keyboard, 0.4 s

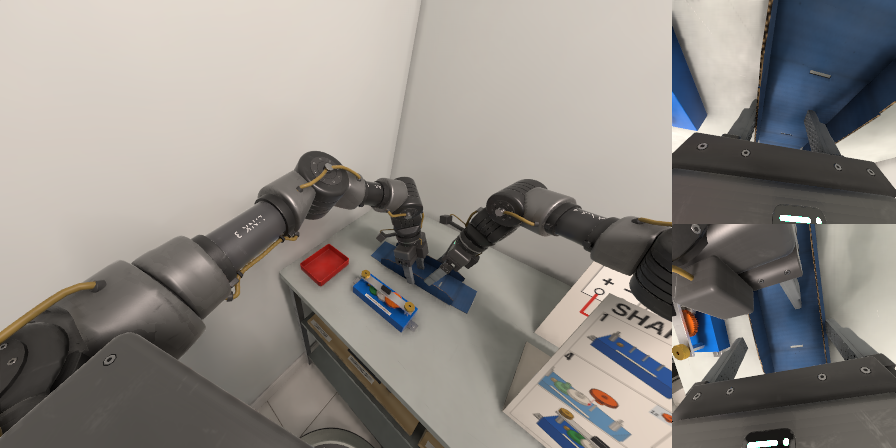R 296 533 411, -36 93 7, 62 19 76, 110. L 248 570 430, 30 93 -23, 64 -1 77, 61. Base. Camera 1436, 0 65 76, 100 0 0

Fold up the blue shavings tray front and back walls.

R> d1 f25 w2 i7 l6 x4 L> r1 x1
